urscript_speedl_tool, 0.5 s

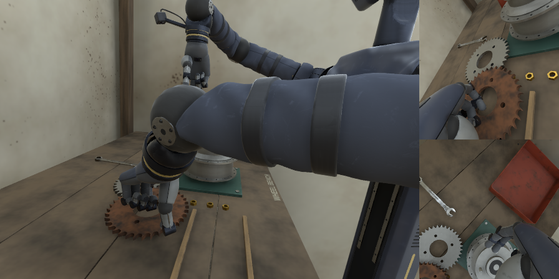R -60 15 578, -1 77 -64, 1 64 77, 61, tips 15 9 124, 23 84 125, 6 85 125, -10 40 66, -21 39 59. L -72 229 325, -1 100 0, 57 0 -82, 30, tips 16 -16 107, 16 -78 107, 6 -44 74, -10 -40 66, -22 -39 59. Base. Camera 246, 2 23 97, 100 -8 0

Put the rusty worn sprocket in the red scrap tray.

speedl(in_tool([0.000, 0.000, 0.000, 0.00, 0.00, 0.00]), a=5) # right
rq_move(94) # right
set_thumb([0.000, 0.000, 0.000]) # right
set_index([0.000, 0.000, 0.000]) # right
set_middle([0.000, 0.000, 0.000]) # right
set_ring([0.000, 0.000, 0.000]) # right
set_little([0.000, 0.000, 0.000]) # right
speedl(in_tool([0.000, 0.000, 0.040, 0.00, 0.00, 0.00]), a=5) # left
rq_move(175) # left
set_thumb([0.000, 0.000, 0.000]) # left
set_index([0.000, 0.000, 0.000]) # left
set_middle([0.000, 0.000, 0.000]) # left
set_ring([0.000, 0.000, 0.000]) # left
set_little([0.000, 0.000, 0.000]) # left
set_base([0.000, 0.000, 0.000])
